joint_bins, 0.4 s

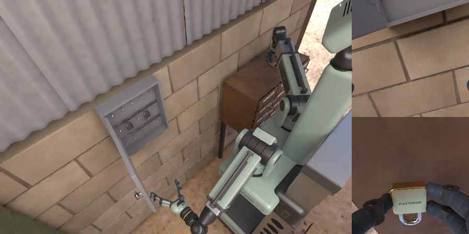R joints 43 104 77 -7 -98 -25, 399 -537 1102, -1 -15 -99, 94 -33 4, 34, tips 0 -27 145, 12 24 146, -12 24 146. L joints 93 60 10 85 -91 -50, 276 538 990, 100 -1 -7, -3 -94 -33, 126, tips 0 75 145, 12 -74 147, -12 -74 147. Torso joints 715. Camera -136 674 1992, 55 -36 -75, -65 -75 -11

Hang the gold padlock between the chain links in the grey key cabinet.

113 145 104 139 133 120 38 128 128 128 128 128 128 128 128 128 128 128 128 128 128 128 255 128 128 128 128 128 128 128 128 128 128
